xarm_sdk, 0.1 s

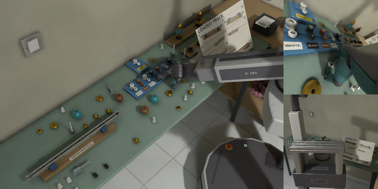R 584 -76 -2, -1 -1 -100, 29 -96 0, 3, tips 17 31 104, 18 64 105, 7 34 80, -8 30 72, -17 31 64. Base. Camera 292 1058 1203, 26 -62 -74, -92 -39 0
arm.set_servo_cartesian([583.8, -76.2, -2.1, 179.8, 0.9, 16.8])
arm.set_gripper_position(29)
arm.move_thumb(17.1, 31.1, 104.1)
arm.move_index(18.0, 64.5, 104.6)
arm.move_middle(6.7, 34.1, 79.7)
arm.move_ring(-8.1, 29.6, 71.7)
arm.move_little(-17.3, 31.2, 64.0)
base.move(0.0, 0.0, 0.0)

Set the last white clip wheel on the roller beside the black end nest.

arm.set_servo_cartesian([584.1, -75.9, 5.8, 179.8, 0.9, 16.8])
arm.set_gripper_position(11)
arm.move_thumb(18.1, 32.1, 102.9)
arm.move_index(18.0, 62.9, 104.2)
arm.move_middle(6.6, 34.0, 79.3)
arm.move_ring(-8.5, 29.3, 70.7)
arm.move_little(-17.0, 31.6, 64.9)
base.move(-0.1, -0.1, 0.0)
